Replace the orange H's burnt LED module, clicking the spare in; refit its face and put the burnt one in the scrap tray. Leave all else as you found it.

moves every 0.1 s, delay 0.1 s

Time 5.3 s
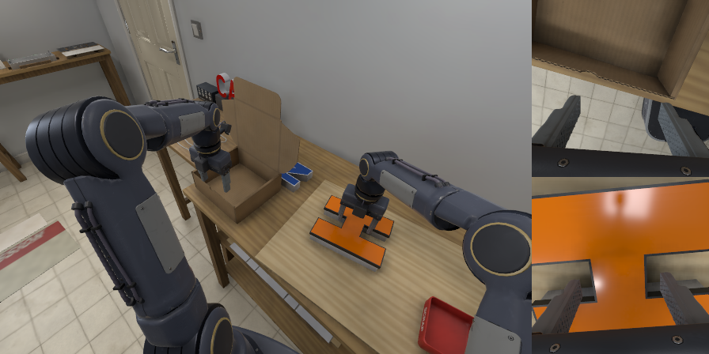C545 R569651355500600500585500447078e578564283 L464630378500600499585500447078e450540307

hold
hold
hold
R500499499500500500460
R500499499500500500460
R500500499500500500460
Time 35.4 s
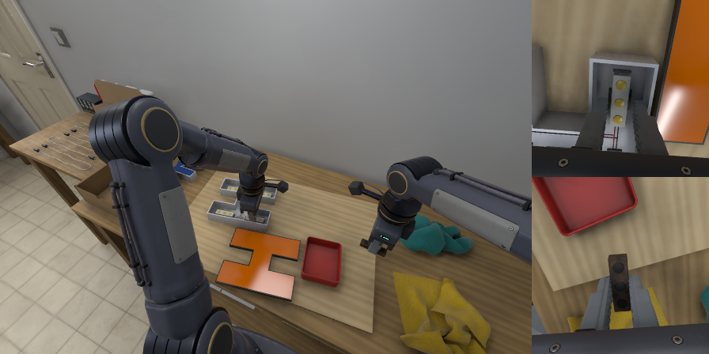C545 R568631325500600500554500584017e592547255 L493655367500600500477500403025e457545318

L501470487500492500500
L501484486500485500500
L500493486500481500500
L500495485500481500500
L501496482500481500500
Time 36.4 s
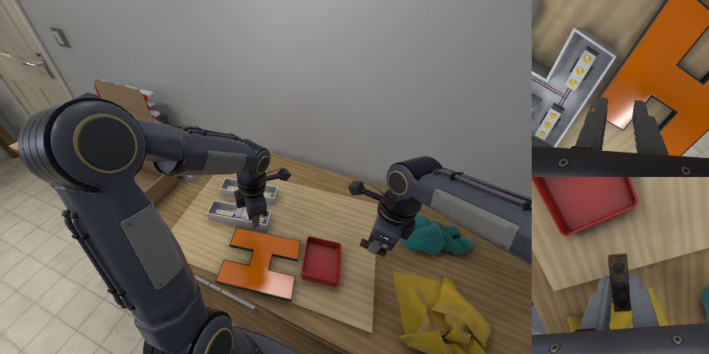C545 R568631326500600500554500584017e592547255 L494641352500600500530500405025e453537302

L502498479500481500500
L501498479500481500500
L501498480500481500500
L501499480500481500500
L501498480500481500500
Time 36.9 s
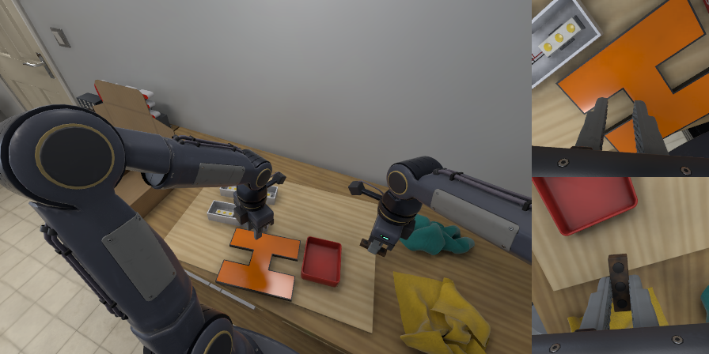C544 R568631326500600500554500584017e592547255 L494641341500600500562500421025e450536295

L501498479500480500500
L501498479500480499500
L501499480500481499500
L501499480500481500500
L501499480499481500500
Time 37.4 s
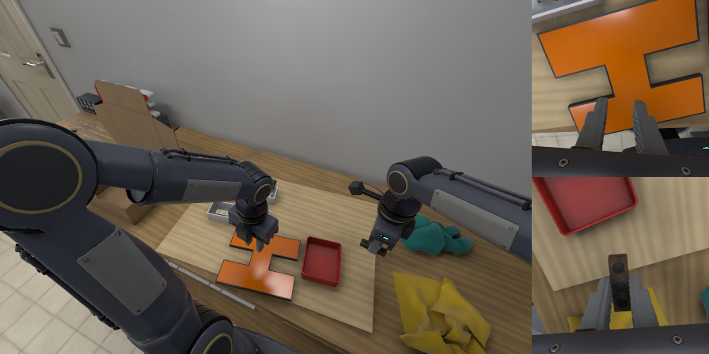C544 R568631326500600500554500584017e592547255 L495640331500600501586500448025e447536289

L501499481499483500500
L501498484500485500500
L501499489500489500500
L500499493500494500500
hold
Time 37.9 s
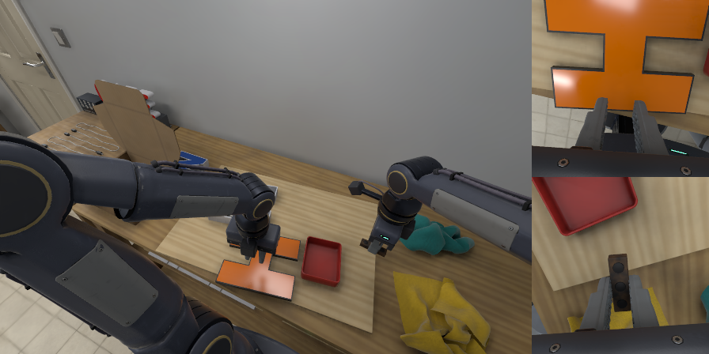C544 R568631326500600500554500584017e592547255 L495640323500600500597500475025e444536285

L500499498500499500500
hold
hold
L500502501500500500540
L501505503500500500540
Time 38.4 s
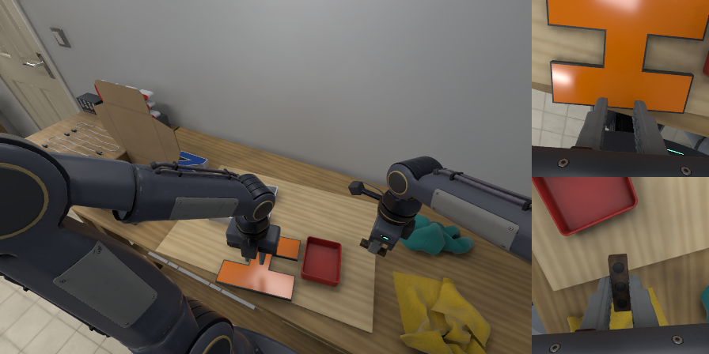C544 R568631326500600500554500584017e592547255 L495640322500600500597500477025e444536284

L502507505500500500540
L502508507500500500540
L503510509500501500534
L503513510
L504516513
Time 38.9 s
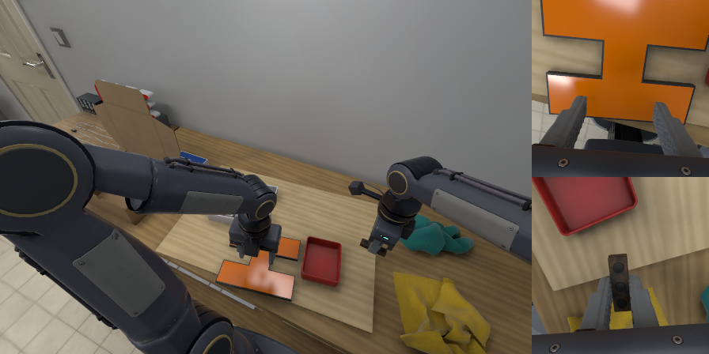C544 R568631326500600500554500584017e592547255 L496644325500600500597500477073e447536290

L504518514
L503519510
L502519506
L501518503
L501518502
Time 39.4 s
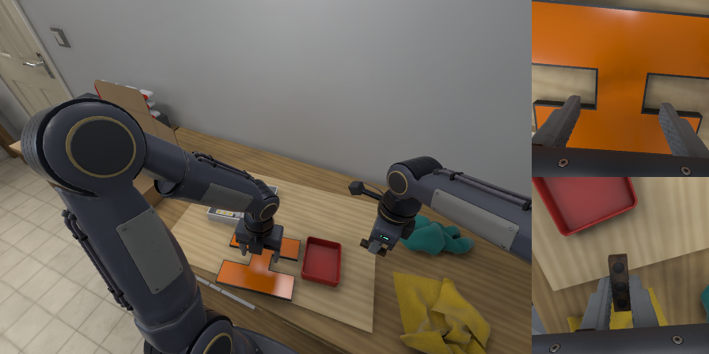C545 R568631326500600500554500584017e592547255 L498654332500600499597500477078e455537302

L501516501
L500514499
L499508499
hold
L500499499
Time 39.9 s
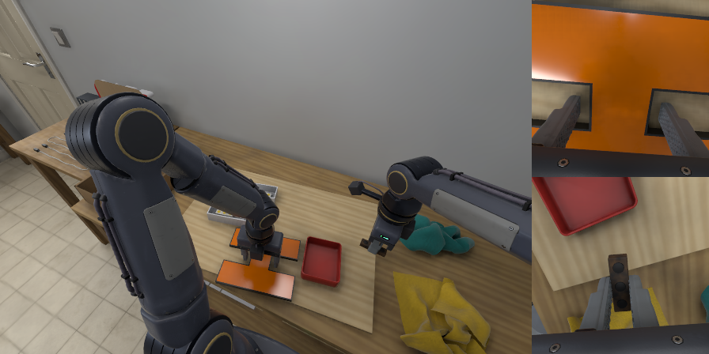C545 R568631326500600500554500584017e592547255 L498662332500600500597500477078e459539309

hold
L500499499500500500460
L500499499500500500460
L500499499501500500460
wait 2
L500500499500500500460
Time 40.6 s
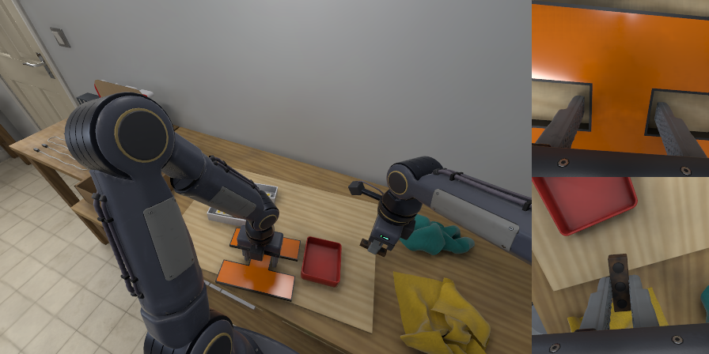C545 R568631326500600500554500584017e592547255 L498662332500600500597500477063e459539309

L500500499500500500490
L500500499500500500490
L500498499500500500490
L500489499
L500479500
L500469500
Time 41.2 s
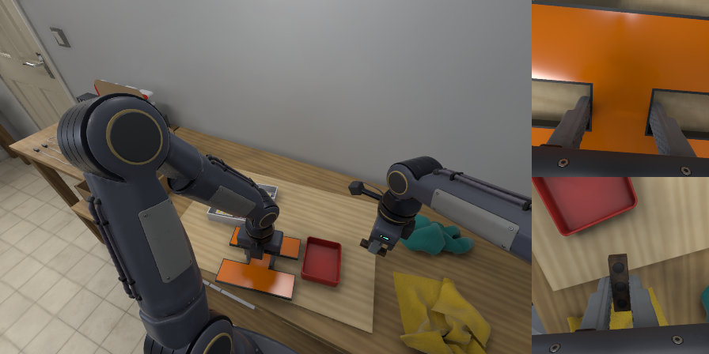C545 R568631326500600500554500584017e592547255 L498659332500600500597500477058e458539307

L498464504
L494471518
L490483532
L488494542
L487500545
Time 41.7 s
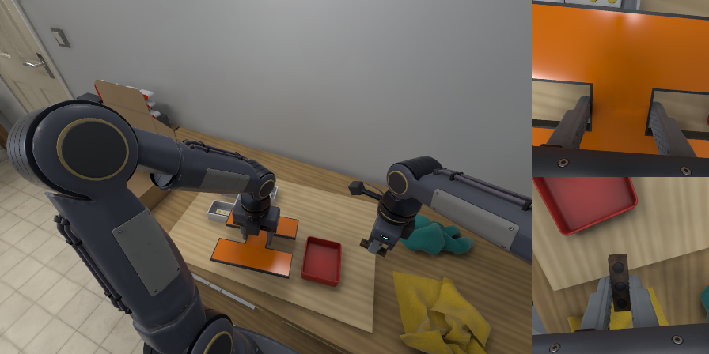C544 R568631326500600500554500584017e592547255 L496646342500600500597500477058e452537299

L485502547
L485501547e503511526
L486501547
L487501546
L487502545
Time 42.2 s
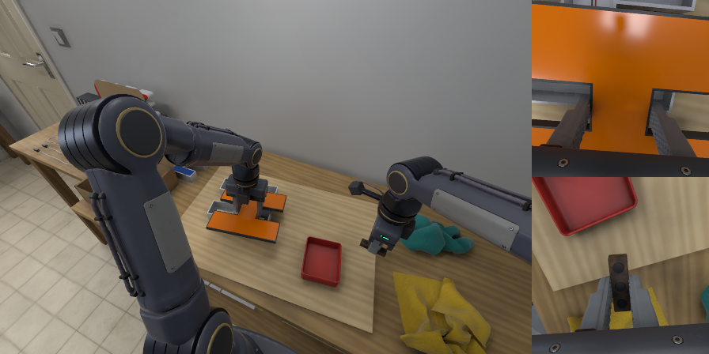C545 R568631326500600500554500584017e592547255 L488647368500600500597500476058e455541312

L488504539
L491508528
L495510517
L498507506
hold
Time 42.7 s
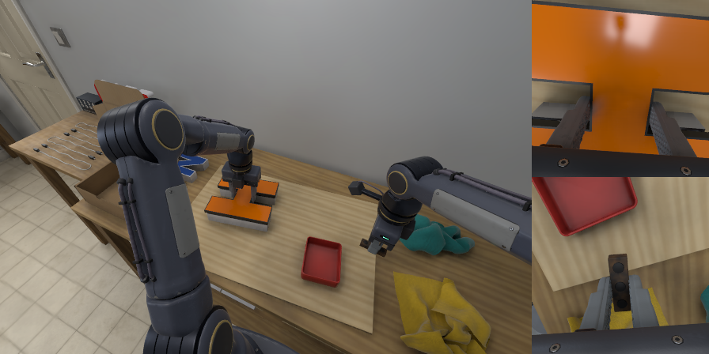C545 R568631325500600500554500584017e592547255 L484651384500600500597500476058e457548323

hold
hold
L501500499
L502501498
L502501498
L501501498
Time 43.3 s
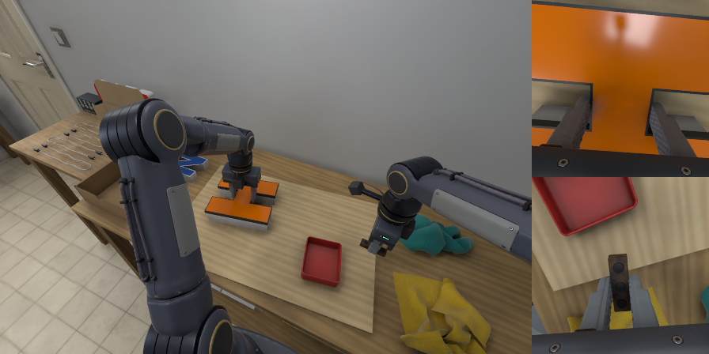C545 R568631325500600500554500584017e592547255 L484652384500600500597500477058e457549324

L500501499
L500501499
L500500499
L500501499
L500502499
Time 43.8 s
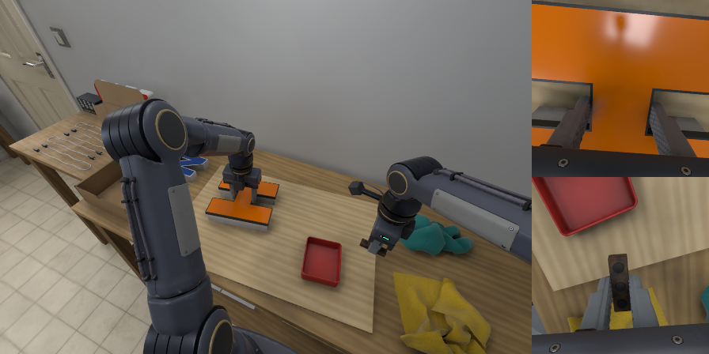C545 R568631325500600500554500584017e592547255 L484653384500600500597500477058e458549324

L500503499
L500503498
L500503498
hold
hold
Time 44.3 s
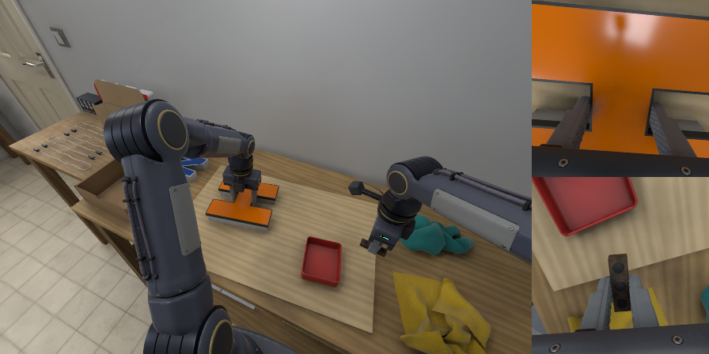C545 R568631325500600500554500584017e592547255 L484655384500600500597500477058e458550325

L500501499500500500520
hold
hold
hold
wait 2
R496501499 L500493499
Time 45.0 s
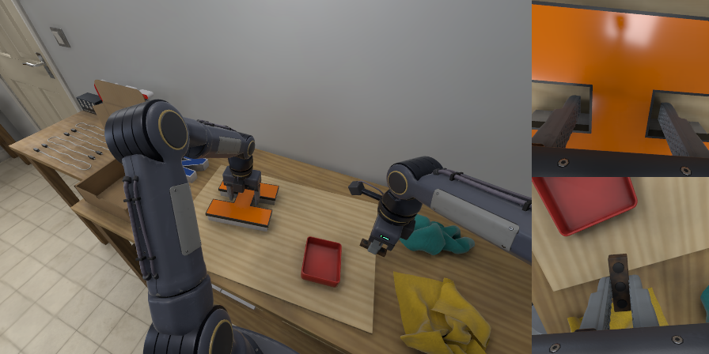C545 R568631325500600500554500584017e592547255 L484655384500600500597500477078e458550326

R488504499 L500482499
R479509500 L500471496
R471512501 L499462491
R467514501 L497462481
R465515501 L495465467
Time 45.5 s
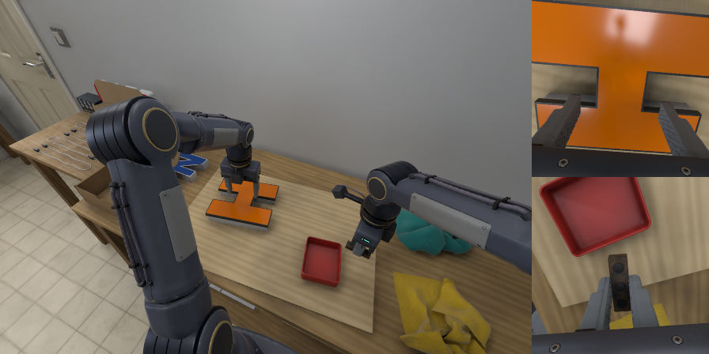C545 R558635326500600500554500584017e589548259 L483642381500600500597500477078e456546320

R471512500 L493472459
R479508500 L492477457
R488505499 L494482462
R495502499 L496487471
L497492482
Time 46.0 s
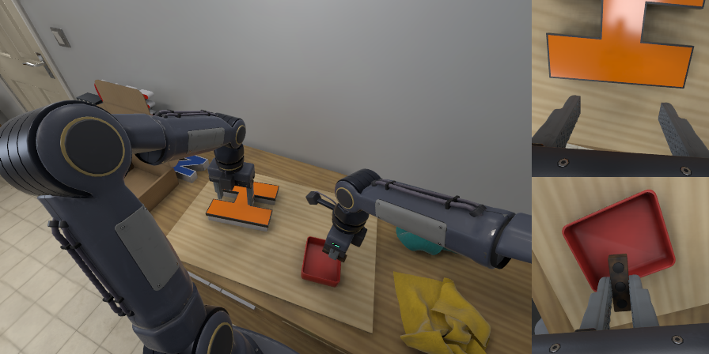C544 R546641327500600500554500584017e584550266 L480630362500600501597500476078e450537299

hold
L500499497
hold
hold
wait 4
R494508503
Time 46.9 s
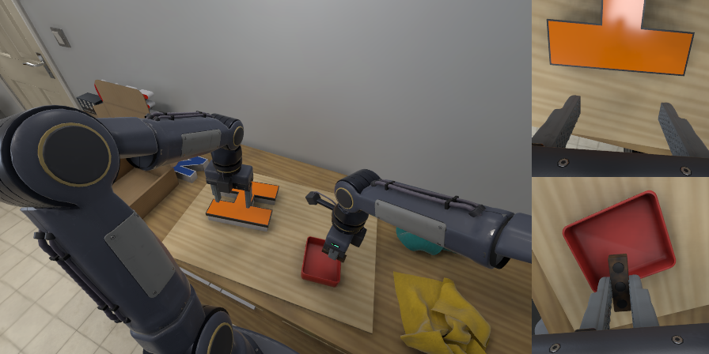C545 R546641327500600500554500584017e584550266 L479629359500600500597500477078e449536295

R489518508
R489527508500500499500
R493531505
R497529502
R499524500
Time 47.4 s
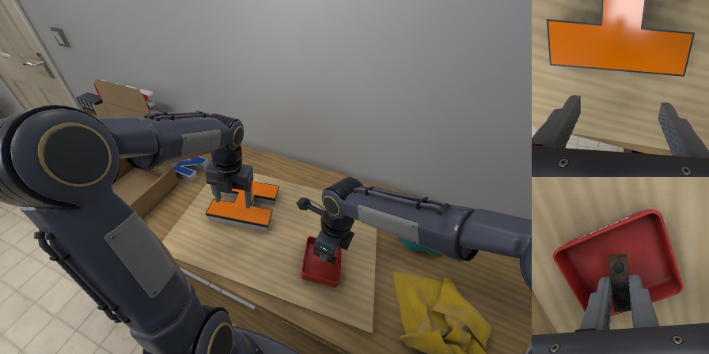C545 R542651330501600499554500584017e580554274 L479629359500600500597500477078e449536295

R500516499
R500510498
R500504498
hold
hold
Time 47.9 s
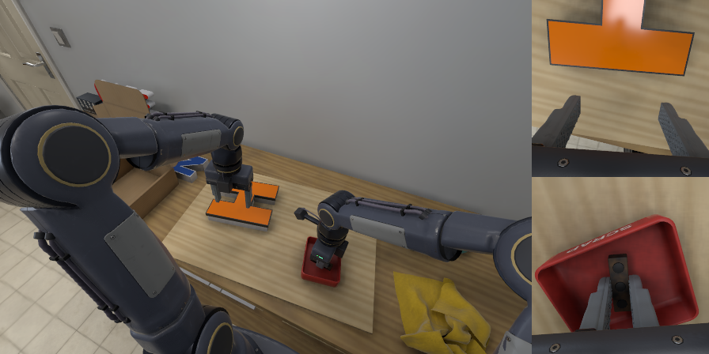C545 R542659330500600500554500584017e579558277 L479629359500600500597500477078e449536295

R501499499500500500523
hold
hold
hold
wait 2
R500493499
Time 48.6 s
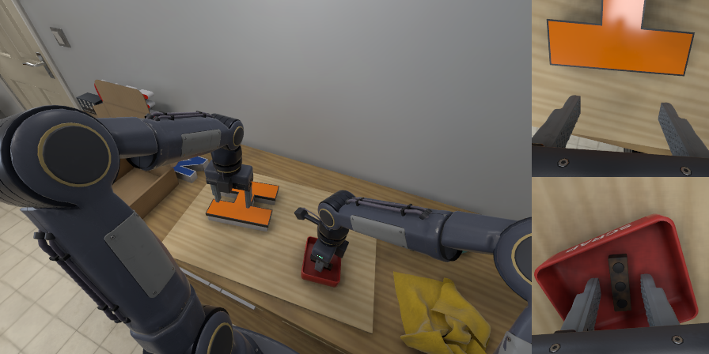C545 R542659330500600500554500584040e580558277 L479629359500600500597500477078e449536295

R500482499
R500470498
R500461496
R502458488
R503460475
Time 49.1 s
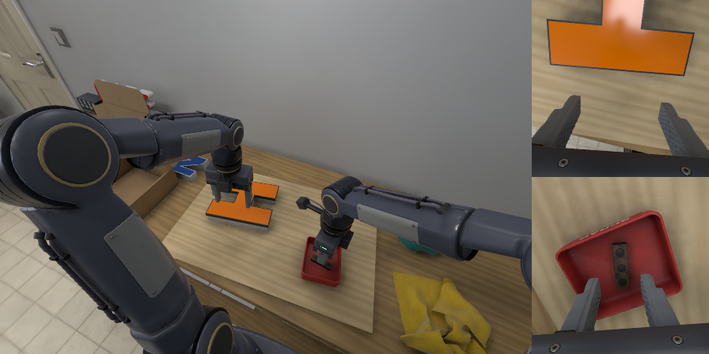C545 R542646330500600500554500584040e580553272 L479629359500600500597500477078e449536295

R505467464
R506473458
R506479460
R504486469
R502492481
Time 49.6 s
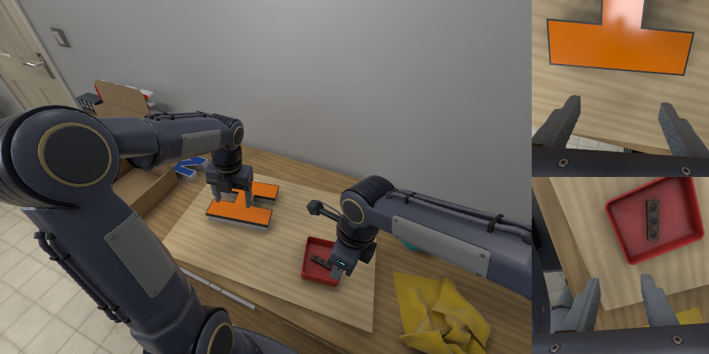C544 R544631311500600500554500584040e584542253 L479629359500600500597500477078e449536295

R501496492
hold
hold
hold
hold
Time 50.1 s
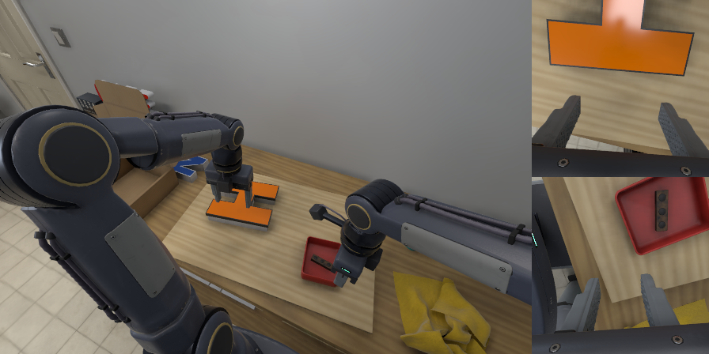C544 R545629308500600500554500584040e584540248 L479629359500600500597500477078e449536295

hold
hold
hold
hold
hold
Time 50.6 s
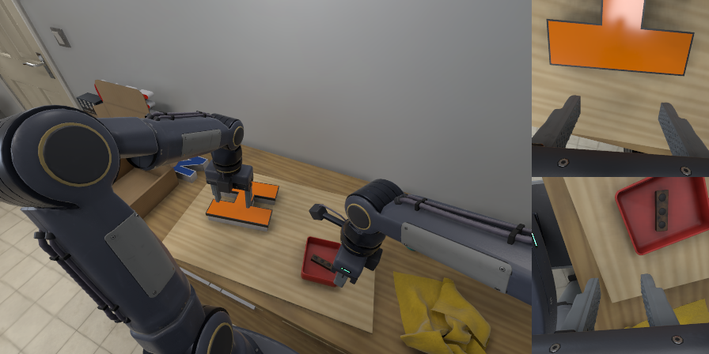C544 R545629308500600500554500584040e584540248 L479629359500600500597500477078e449536295

done
